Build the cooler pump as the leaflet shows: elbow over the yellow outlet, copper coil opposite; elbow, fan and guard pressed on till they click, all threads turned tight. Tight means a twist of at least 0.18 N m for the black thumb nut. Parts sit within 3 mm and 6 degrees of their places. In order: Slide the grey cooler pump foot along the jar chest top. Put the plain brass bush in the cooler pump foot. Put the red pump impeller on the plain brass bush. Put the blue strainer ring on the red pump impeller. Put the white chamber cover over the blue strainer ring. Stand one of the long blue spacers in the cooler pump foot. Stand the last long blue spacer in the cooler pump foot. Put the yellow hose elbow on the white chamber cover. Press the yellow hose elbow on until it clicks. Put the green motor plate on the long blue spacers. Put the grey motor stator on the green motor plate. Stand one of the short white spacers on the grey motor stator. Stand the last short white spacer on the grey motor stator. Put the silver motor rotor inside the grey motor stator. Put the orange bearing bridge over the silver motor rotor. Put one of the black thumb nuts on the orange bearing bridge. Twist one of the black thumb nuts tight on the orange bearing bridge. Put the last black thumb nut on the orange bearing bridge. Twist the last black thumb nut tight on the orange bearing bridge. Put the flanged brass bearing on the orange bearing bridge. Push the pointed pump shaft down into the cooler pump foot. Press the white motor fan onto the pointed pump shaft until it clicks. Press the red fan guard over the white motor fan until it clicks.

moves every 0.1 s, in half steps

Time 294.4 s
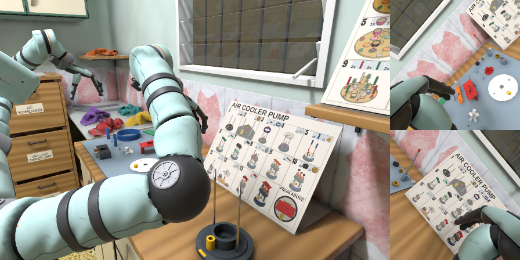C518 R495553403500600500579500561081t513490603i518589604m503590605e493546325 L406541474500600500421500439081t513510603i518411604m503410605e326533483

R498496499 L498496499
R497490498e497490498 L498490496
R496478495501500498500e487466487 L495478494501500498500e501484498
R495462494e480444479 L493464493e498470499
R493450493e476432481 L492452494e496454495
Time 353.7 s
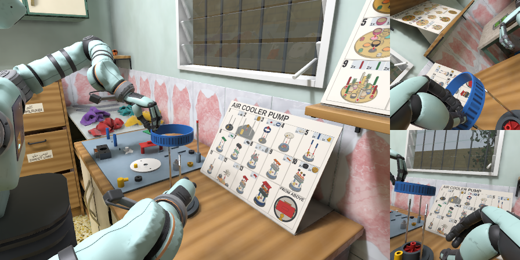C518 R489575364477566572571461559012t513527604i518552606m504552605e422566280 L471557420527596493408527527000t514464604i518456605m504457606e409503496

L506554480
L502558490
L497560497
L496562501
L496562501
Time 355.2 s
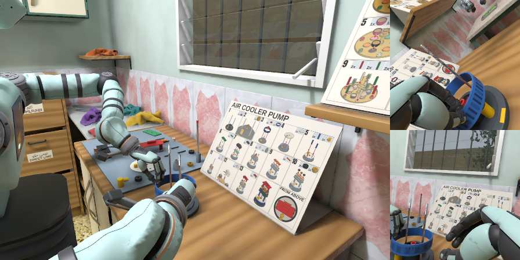C518 R489575364477566572571461559012t513527604i518552606m504552605e422566280 L472595417527596493408528527000t514464604i518456605m504457606e418534494

L499500499503500497500
L499504496506500497500
L496514496e507506487
L496522499501500499500t503468480m501515491
L497530500
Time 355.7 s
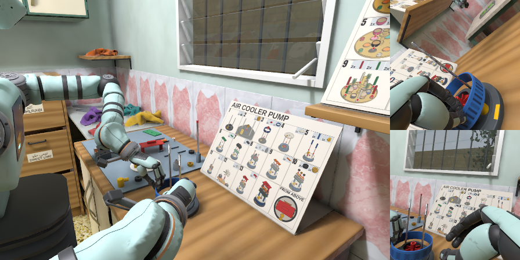C518 R489575364477566572571461559012t513527604i518552606m504552605e422566280 L472600416528596495408528528000t513464604i518456605m503457606e419536492

L499530501
L499518501
L499506501
L496500501
L494498503
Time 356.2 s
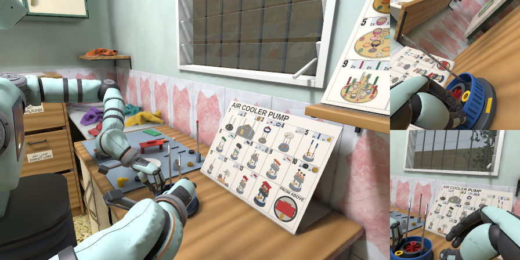C518 R489575364477566572571461559012t513527604i518552606m504552605e422566280 L472604416528596495408528528000t513464604i518456605m503457605e419541492

L496498501
L496498499
L499498499
L501498499
L500498500
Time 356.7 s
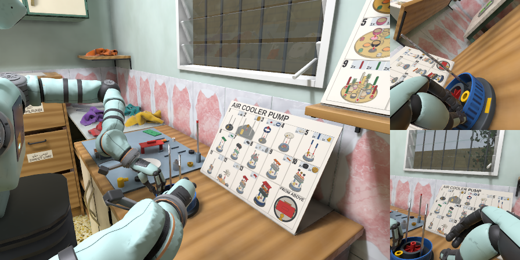C518 R489575364477566572571461559012t513527604i518552606m504552605e422566280 L472605416528596495408528528000t513464604i518456605m503457605e419541492

L497500503
hold
L496500501
hold
L497500500
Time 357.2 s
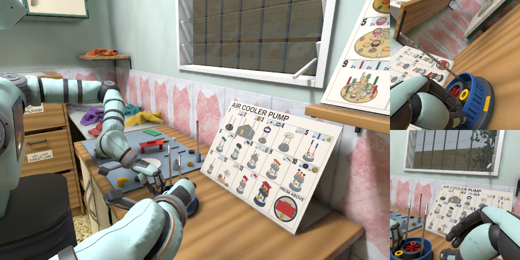C518 R489575364477566572571461559012t513527604i518552606m504552605e422566280 L472605416528596495408528528000t513464604i518456605m503457605e419542492

L497498500
hold
Lt501475487i499518491m502512493
Lt500491497i499506498m501504498
Lt500501500i500499500m500499500
Lt501501500i501499500m500499500
Lt501501500i501498500m500498500
Lt500502499m500498499
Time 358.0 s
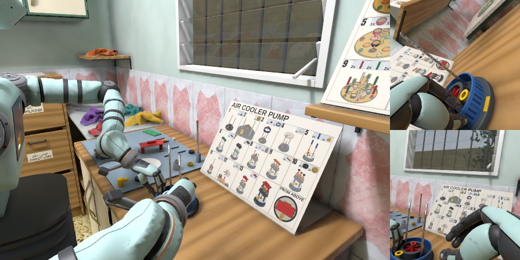C518 R489575364477566572571461559012t513527604i518552606m504552605e423566280 L472605416528596495408528528000t513466604i518453605m502455606e419542492

Lt500504499i500496499m500496499
Lm500497500
Lt500503500i500498500m500496500
Li500500501m501498500
Lt500501501m501499500
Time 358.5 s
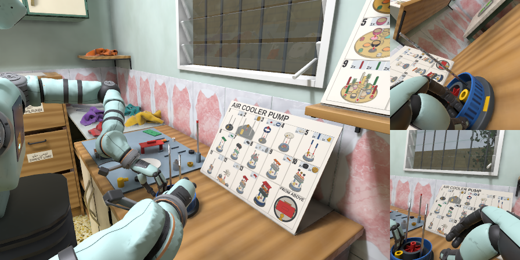C518 R489575364477566572571461559012t513527604i518552606m504552605e422566280 L472606416528596495408528528008t513470604i518450605m503450605e419542492

hold
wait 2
L497470500e503474500
L497442500e503450503
L499418501e500436503
L497402500e496424504
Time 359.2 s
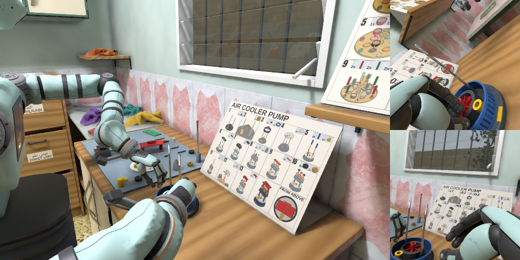C518 R489575364477566572571461559012t513527604i518552606m504552605e422566280 L472595416528596495408528528008t513471604i518450606m503450605e419533493

L496396504e490418504
L493400510t500503500i500497500m500498500e483420508
L483416531501500504500t500508500i500492500m500492500
L471438556501500507500t500509500i500491500m500492500
L462478573501498510500
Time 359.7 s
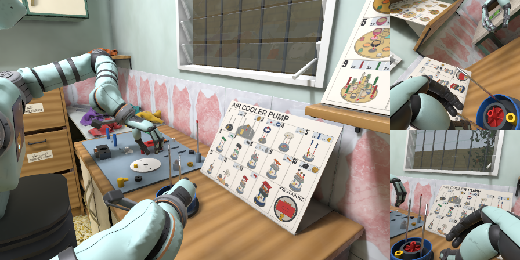C518 R489575364477566572571461559012t513527604i518552606m504552605e422566280 L469571423526597496408526528020t513477604i518444605m503444605e411513499

L458514583503498514500t500503500i500497500
L457534587503500514500m500499500
L457542584503500514500e441508557
L457544584503498514500
L458542583504498513500
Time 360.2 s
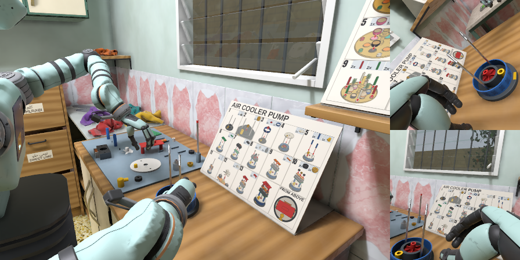C518 R489575364477566572571461559012t513527604i518552606m504552605e422566280 L457580446514599498405514528026t513480604i518441606m503442605e395514515

L458542583503498511500
L457542584501498513500
L457540584503498514500
L460540579501500513500
L470542558501500510500e466506514
